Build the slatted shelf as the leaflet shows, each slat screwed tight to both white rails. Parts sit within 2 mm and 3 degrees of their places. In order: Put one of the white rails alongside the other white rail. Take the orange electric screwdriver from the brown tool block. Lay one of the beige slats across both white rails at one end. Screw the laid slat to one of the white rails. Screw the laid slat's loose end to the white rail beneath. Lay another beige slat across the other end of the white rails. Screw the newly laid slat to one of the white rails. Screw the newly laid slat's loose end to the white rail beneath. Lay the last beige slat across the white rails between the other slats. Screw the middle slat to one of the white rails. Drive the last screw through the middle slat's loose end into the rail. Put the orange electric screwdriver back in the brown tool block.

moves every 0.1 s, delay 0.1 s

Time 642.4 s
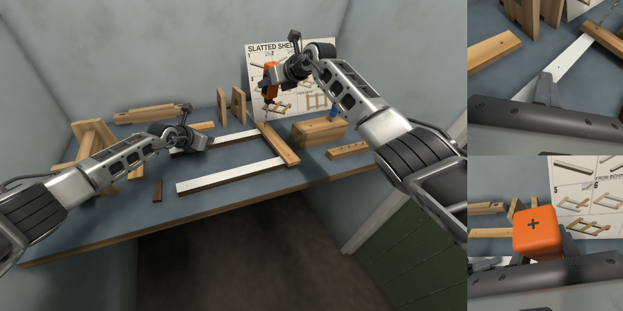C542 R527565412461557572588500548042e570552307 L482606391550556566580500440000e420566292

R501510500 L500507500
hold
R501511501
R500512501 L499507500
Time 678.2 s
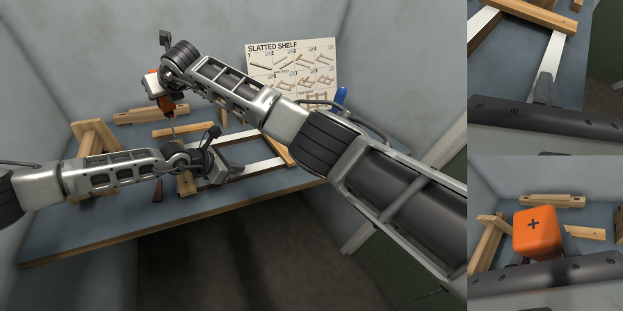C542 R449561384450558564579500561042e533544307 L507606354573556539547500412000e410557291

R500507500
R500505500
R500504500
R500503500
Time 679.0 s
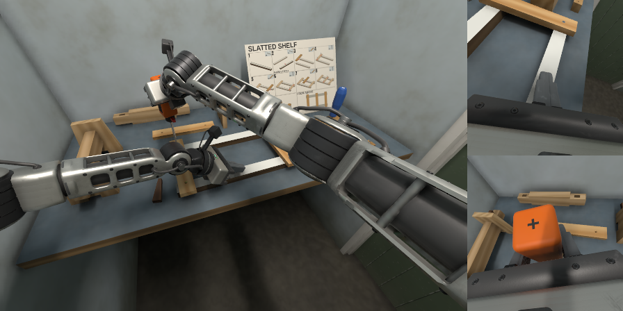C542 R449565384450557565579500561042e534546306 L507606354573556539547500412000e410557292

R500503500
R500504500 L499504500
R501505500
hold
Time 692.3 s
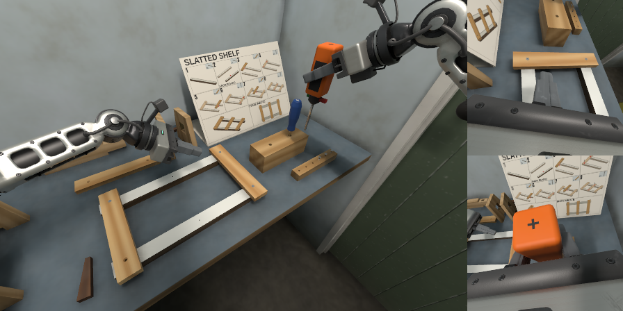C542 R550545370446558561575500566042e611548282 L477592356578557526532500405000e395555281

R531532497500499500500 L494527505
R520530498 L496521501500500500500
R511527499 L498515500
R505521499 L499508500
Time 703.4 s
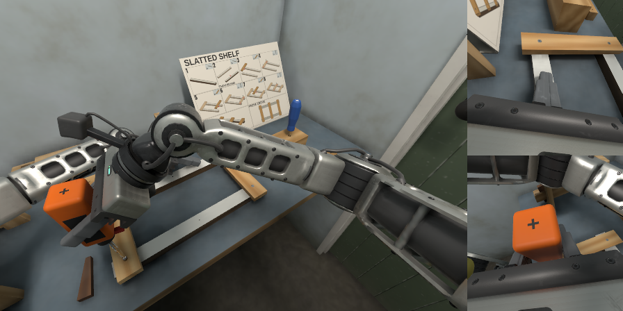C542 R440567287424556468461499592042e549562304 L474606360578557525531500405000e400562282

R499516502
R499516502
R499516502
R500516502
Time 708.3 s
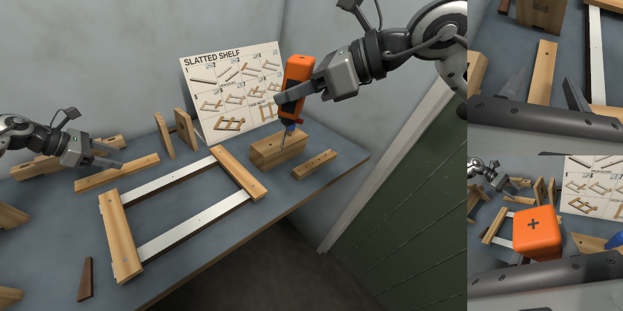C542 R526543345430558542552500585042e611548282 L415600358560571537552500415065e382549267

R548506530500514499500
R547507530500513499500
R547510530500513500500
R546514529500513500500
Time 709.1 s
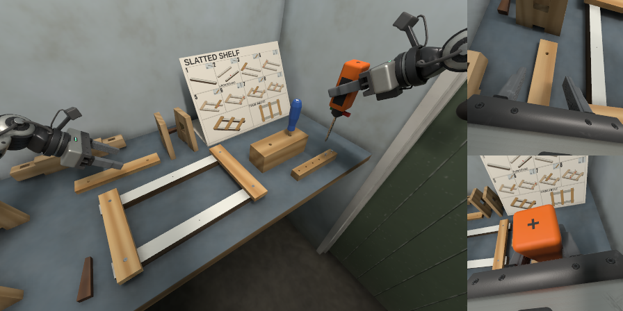C542 R566553370451558565580501560042e618548272 L415600358560571537552500415065e382549267

R510525506500504499500
R503520501
R501514500
R500507499
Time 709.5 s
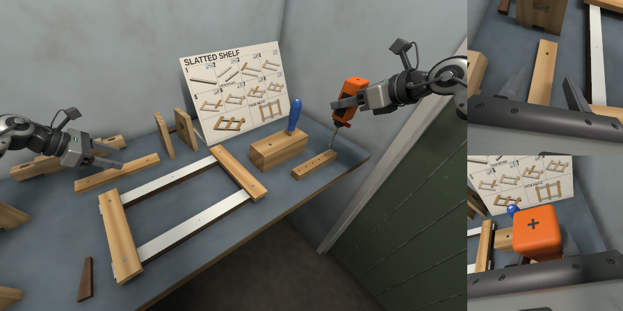C542 R572564373456558568584500554042e618551270 L415600358560571537552500415065e382549267

hold
hold
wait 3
L500500499
R499498499
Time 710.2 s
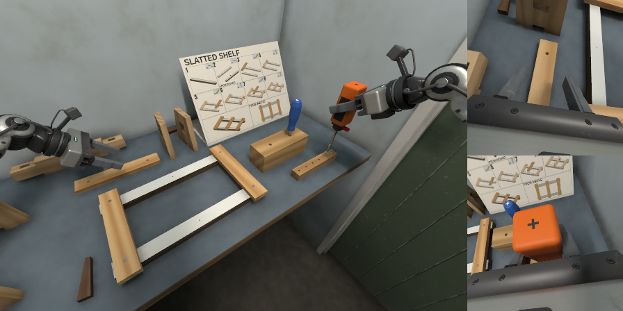C542 R572566373456558568584500554042e618551269 L415600358560571537552500415065e382549267

hold
R500499500
hold
L500501500
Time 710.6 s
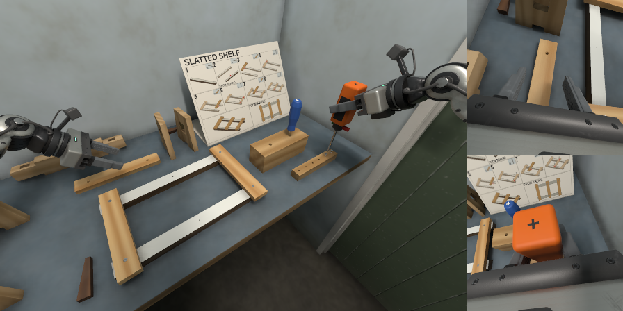C542 R572565373456558568584500554042e618551270 L415600358560571537552500415065e381549266

L501508501
L503517502
L505521503
L505520503
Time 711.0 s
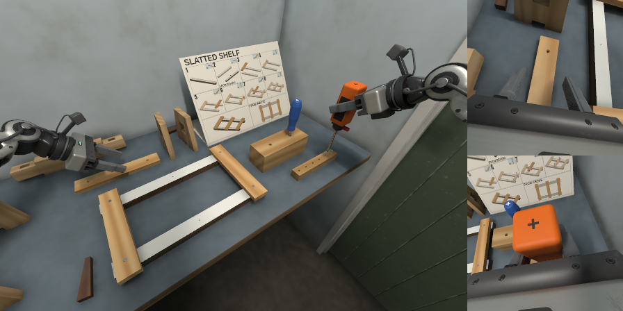C542 R572565373456558568584500554042e618551270 L416605359560571537552500415065e382551267

L504516502
L502511501
L501506501
hold
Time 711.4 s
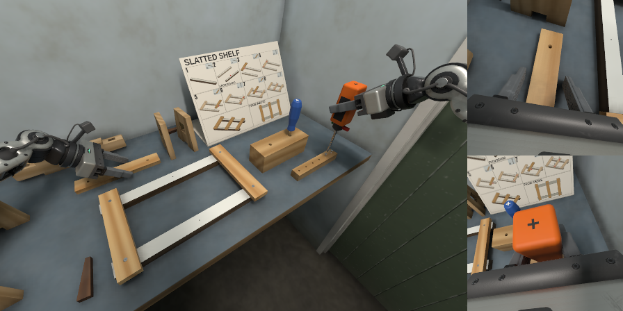C542 R572565373456558568584500554042e618551270 L418611360560571537552500415065e385554269

hold
L499499500500499500460
L499500500500499500460
L500500500500500500460
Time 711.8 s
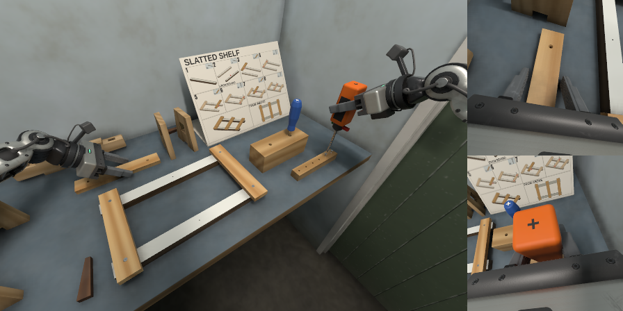C542 R572565373456558568584500554042e618551270 L418611360560571537553500415056e385554269

L500500500500500500490
L500500500500500500490
L500500499500500500490
hold
hold
L500500500
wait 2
L500491500
L499481500500501500500
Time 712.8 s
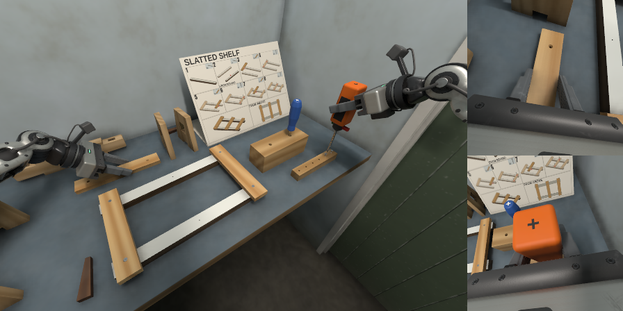C542 R572565373456558568584500554042e618551270 L418611360560571537553500415043e385554269

L496476497501506500500
L494479493500512500500
L499483487500515500500e500491506
L508486482500517500500
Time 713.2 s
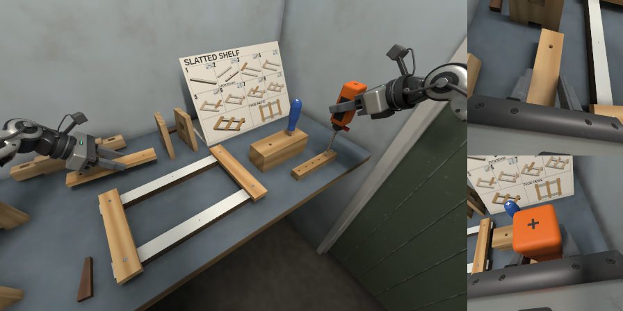C542 R572565373456558568584500554042e618551270 L416602358563571532545500411043e384551269

L514490480500518500500
L518492480500519500500
L521494480500519500500
L521495481500519500500
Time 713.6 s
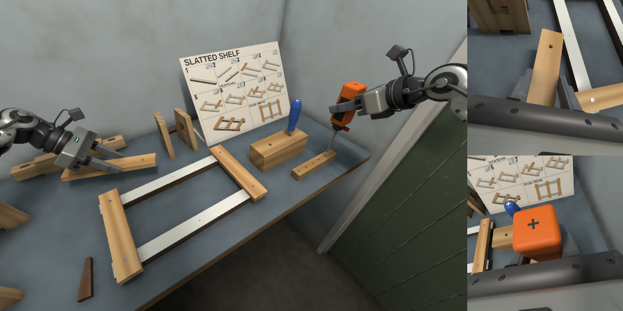C542 R572566373456558568584500554042e618551270 L421598350569571514520500402043e384549271

L522496482499519500500
L523496483499519500500
L524496483500518500500
L524496483500518500500
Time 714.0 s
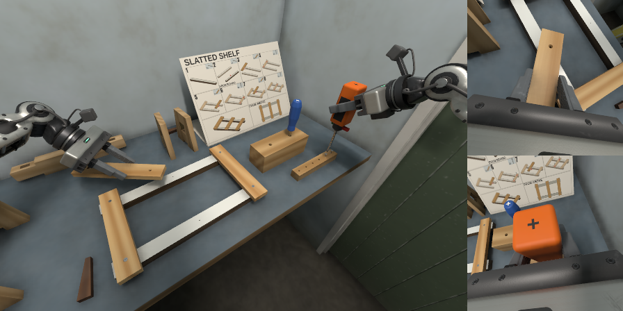C542 R572566373456558568584500554042e618551270 L430596343570571496495500400043e386549274

L525497484500519500500
L525497485500519500500
L527497486500518500500
L528498486500518500500
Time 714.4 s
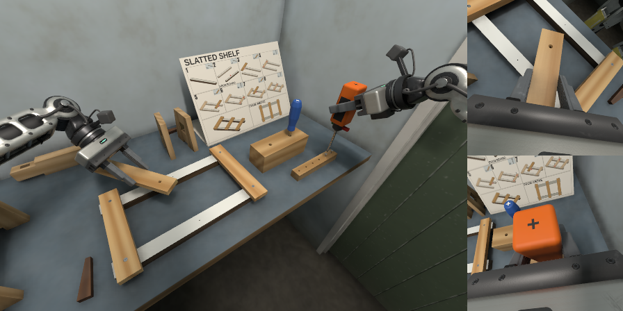C542 R572566373456558568584500554042e618551270 L442595335566571475464500407043e390549279

L529499486500518500500
L530499487500519500500
L533499488500519500500
L534501489500518499500e524500519
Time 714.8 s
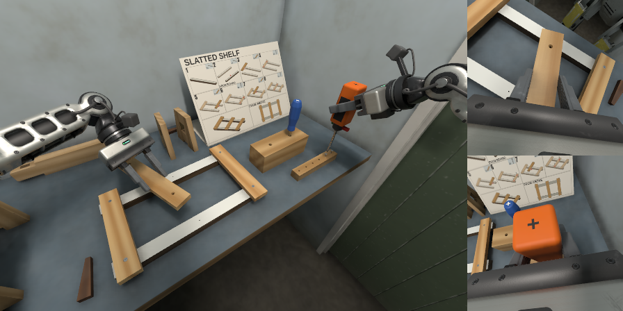C542 R572566373456558568584500554042e618551270 L454594329556571457440500420043e397550285

L532505491500516499500
L528509493500514500500
L520513495500511500500
L511516498500507500500
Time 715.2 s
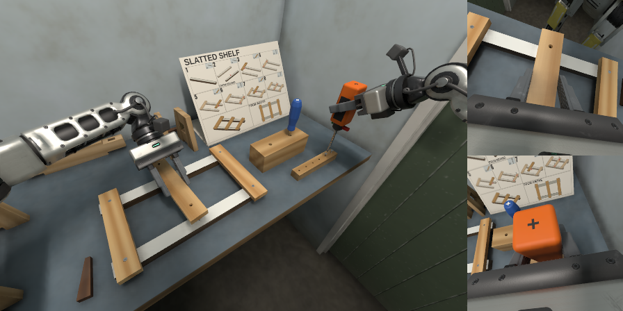C542 R572565373456558568584500554042e618551270 L468596325544571445422500438043e408551293

L504516500500503500500
L501513500
L500507499
hold
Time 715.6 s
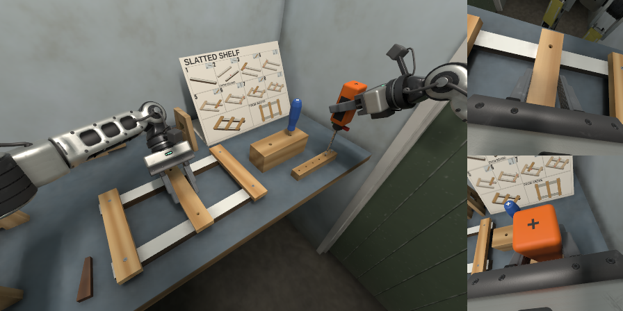C542 R572565373456558568584500554042e618551270 L471602324540571442418500443043e414553294

L500500500
hold
L500500500
L500501500
L500503500
L500505500
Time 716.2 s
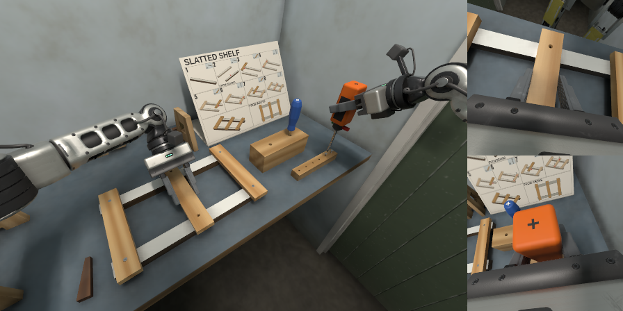C542 R572565373456558568584500554042e618551270 L471603324540571442418500443043e414554294

L500505500
L500503500
L500502500
hold
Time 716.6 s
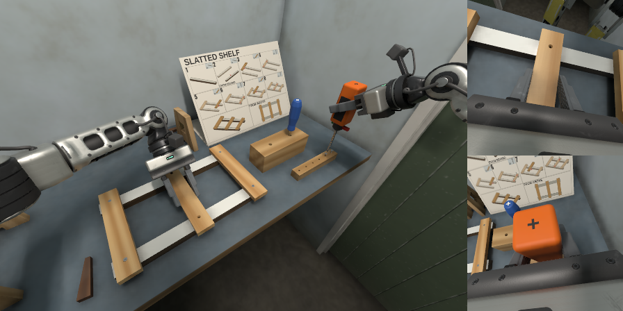C542 R572565373456558568584500554042e618551270 L471605324540571442418500443043e414555294

L499501500
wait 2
L500500500
L499499499
L499500499
hold
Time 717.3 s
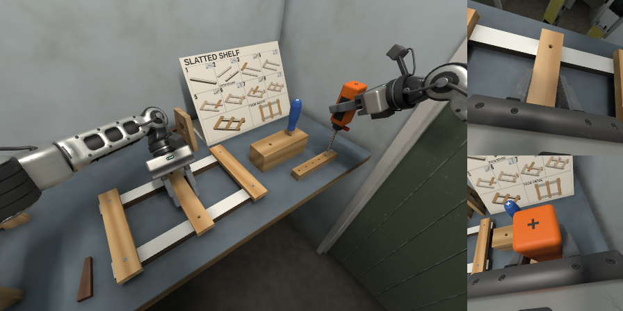C542 R572565373456558568584500554042e618551270 L471605324540571442418500443043e414555294

L500501500500501500500
hold
hold
L500501500500500500514
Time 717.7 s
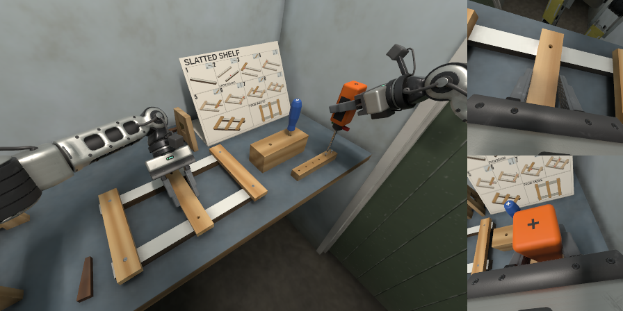C542 R572565373456558568584500554042e618551270 L471605324540571441417500444043e414555294

hold
hold
hold
L500498500
L500490500
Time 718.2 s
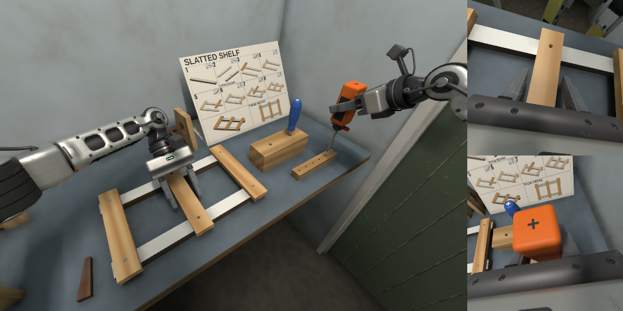C542 R572565373456558568584500554042e618551270 L471606324540571441417500444057e414555294

L500481500500499500460
L500481500500494500460
L501487500499489499460
L501493501499485498483
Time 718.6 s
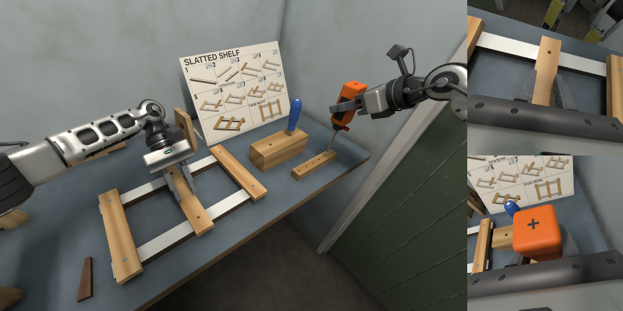C542 R572565373456558568584500554042e618551270 L471600324541571442418500442030e412553294

L501496501499482498500
L501497501499481499500
L501498502498481499500
L501498502498480498500
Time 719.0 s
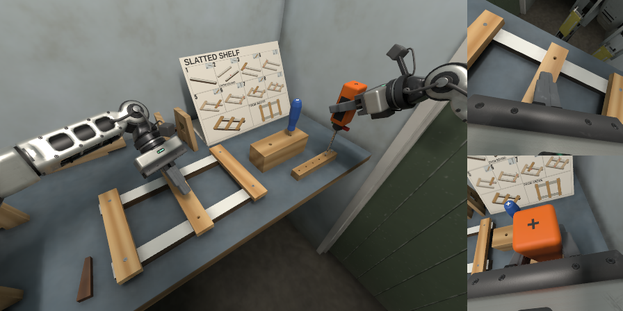C542 R572565373456558568584500554042e618551270 L472597325556569454437500422000e403553288

L500498502499480498500
L500499502500481498500
L500499503500481498500
L500499503499481498500e483497483
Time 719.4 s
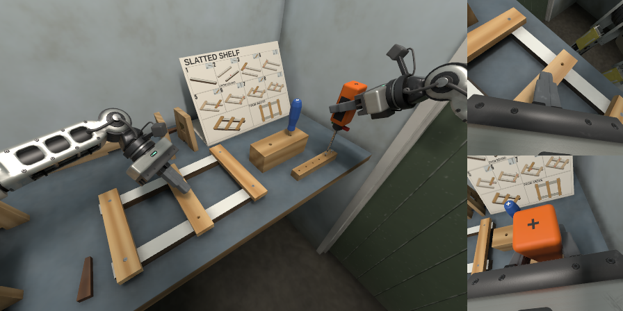C542 R572565373456558568584500554042e618551270 L472596326568567470459500409000e395555281

L499499503499481498500
L499499503500481498500
L499500502500481498500
L499500502500481497500
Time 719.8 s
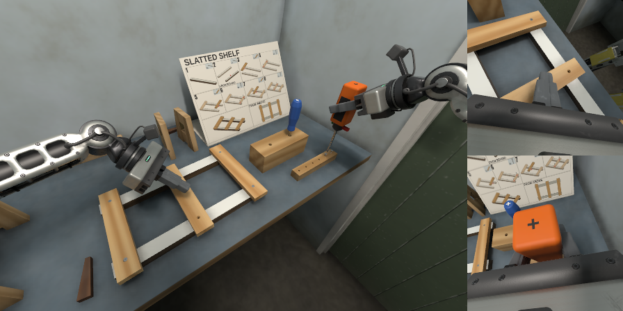C542 R572566373456558568584500554042e618551270 L472596327576564493491500400000e388554273

L498500503501481498500
L498500503501481498500
L498500503500481498500
L497500503500481498500
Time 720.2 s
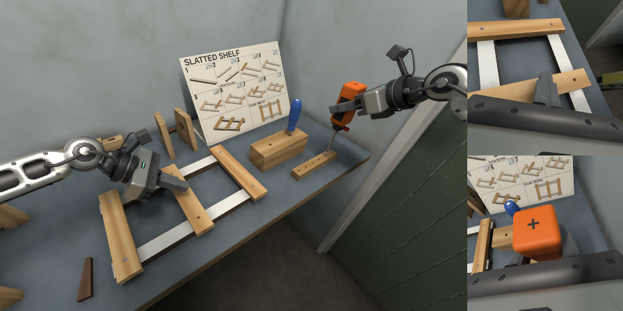C542 R572566373456558568584500554042e618551270 L471596328577562516519501402000e382553266

L497501503501481498500
L497501503501481498500
L496501503501481499500
L496501503501482499500
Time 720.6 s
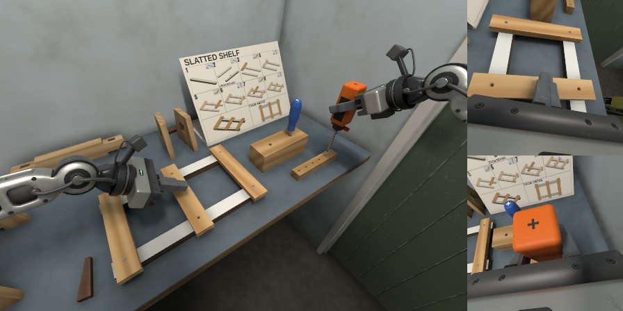C542 R572566373456558568584500554042e618551270 L470597330571559538546500411000e379550261

L497503502501484498500
L497507502500488498500
L498511501500492499500
L498514501
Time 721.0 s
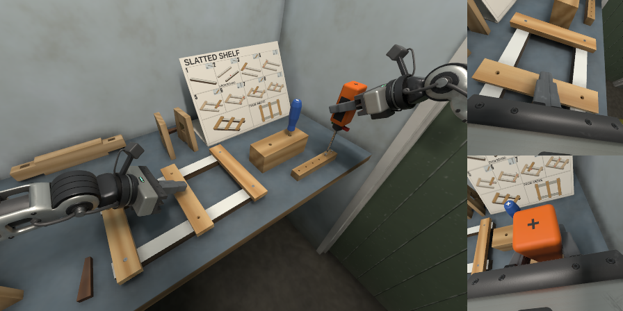C542 R572565373456558568584500554042e618551270 L469598331562557553565500424000e379554258

L499514500
L499508500
hold
hold
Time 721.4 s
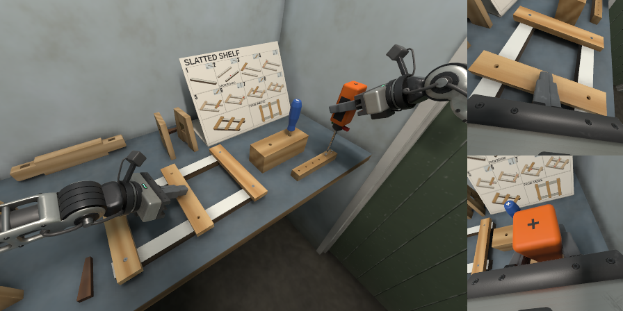C542 R572565373456558568584500554042e618551270 L469602331561557556567500426000e379557257

hold
R500501500
R500503501
R499504501
R499505500
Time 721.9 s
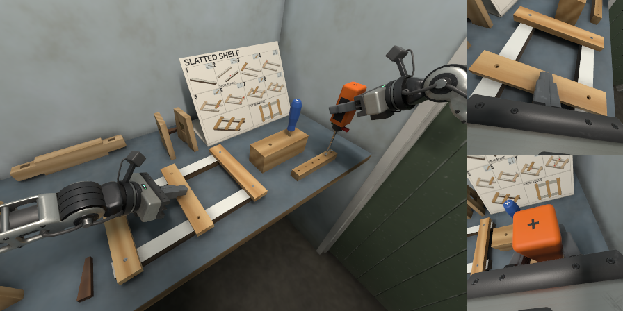C542 R572566373456558568584500554042e618551270 L468602331561556556568500426000e379557257

R500505500
R501504500
R501504500
R500505499500501500500
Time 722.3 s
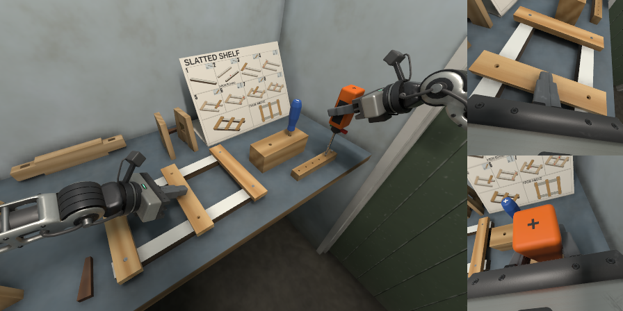C542 R571568374456558568584500554042e618552269 L468602331561556556568500426000e379557257

R500505500
R500505500
hold
R500502500
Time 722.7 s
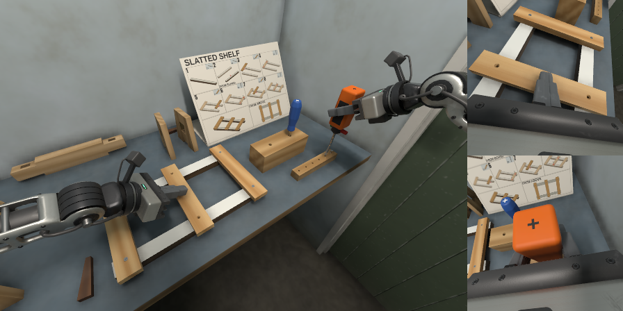C542 R572568374456558569584500554042e619552269 L468602331561556556568500426000e379557257

R499500500
R499497501
R499488501
R500478500
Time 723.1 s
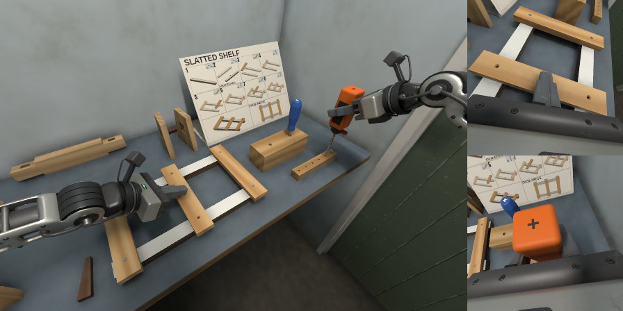C542 R571568373456558569584500554042e618552269 L468602331561556556568500426000e379557257

R498470500500499500500
R494467499500498500500
R480466496500495500500
R465467493500492500500
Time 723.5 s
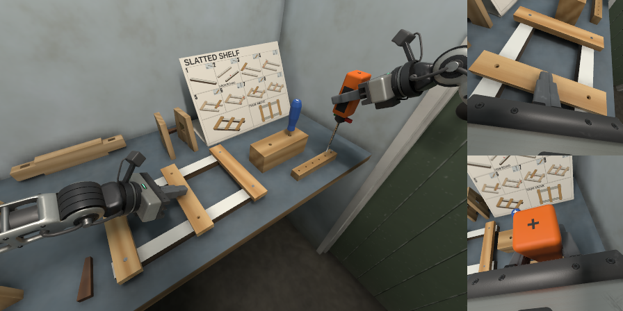C542 R571559373456558568584500554042e618549272 L468602331561556556568500426000e379557257

R455473491500491500500
R450480490501491500500
R448485490501490501500
R447488489500489501500
